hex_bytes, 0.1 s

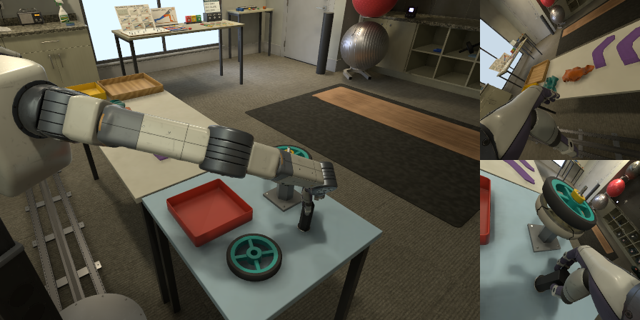R 219 669 766, 0 100 0, 15 0 99, 26, tips 15 26 124, 24 66 125, 6 68 126, -10 43 56, -22 42 51. L -867 368 1179, 0 100 0, -40 0 -92, 96, tips 15 12 123, 21 -106 124, 4 -106 125, -13 -107 122, -28 -104 102. Base. Camera 765, 0 54 84, 100 0 0

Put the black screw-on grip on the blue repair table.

800800806800800800E32800800800800800800800800800800800800800800800800800800800800800000800800800800800800800800800800800800800800800800800800
